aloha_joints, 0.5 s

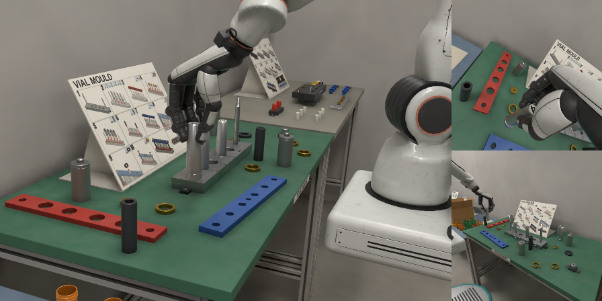R joints -25 -14 136 -46 38 50, 483 143 207, -1 1 -100, 99 -14 -2, 16, tips 22 48 175, 31 83 177, 5 88 179, -18 81 172, -39 83 155. Torso joints 507. Base. Camera 31 1015 480, 38 -88 -30, -91 -41 5
[-0.440, -0.248, 2.367, -0.804, 0.656, 0.877, 0.12, 0.022, 0.048, 0.175, 0.031, 0.083, 0.177, 0.005, 0.088, 0.179, -0.018, 0.081, 0.172, -0.039, 0.083, 0.155, 0.507, 0.000, 0.000, 0.000]

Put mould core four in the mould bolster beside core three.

[-0.087, -0.248, 2.215, -0.322, 0.626, 0.092, 0.01, 0.025, 0.079, 0.162, 0.029, 0.066, 0.170, 0.007, 0.072, 0.172, -0.018, 0.081, 0.172, -0.039, 0.083, 0.155, 0.507, 0.000, 0.000, 0.000]
